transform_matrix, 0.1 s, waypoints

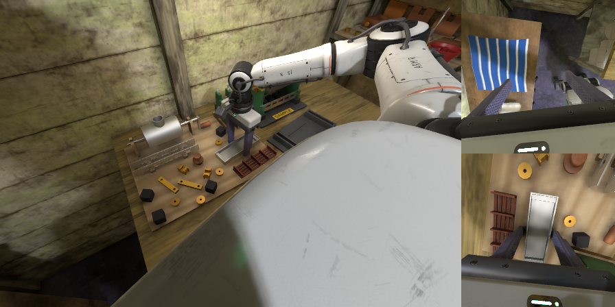R 423 -405 27, 0 0 -100, 100 -9 0, 71. L 466 398 295, 0 0 -100, 0 -100 0, 128. Base. Head -46 50. Camera 123 -55 533, 45 -46 -77, -72 -70 0
right matrix: 0.094 0.996 0.002 0.423 0.996 -0.094 0.004 -0.405 0.004 0.002 -1.000 0.027; gripper: 0.071
left matrix: 1.000 0.001 0.001 0.466 0.001 -1.000 0.000 0.398 0.001 0.000 -1.000 0.295; gripper: 0.128
base: 0.000 0.000 0.000
head: -0.802 0.874

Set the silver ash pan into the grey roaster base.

right matrix: 0.094 0.996 0.003 0.423 0.996 -0.094 0.004 -0.405 0.004 0.002 -1.000 0.027; gripper: 0.046
left matrix: 1.000 0.001 0.001 0.466 0.001 -1.000 0.000 0.397 0.001 0.000 -1.000 0.294
head: -0.797 0.873
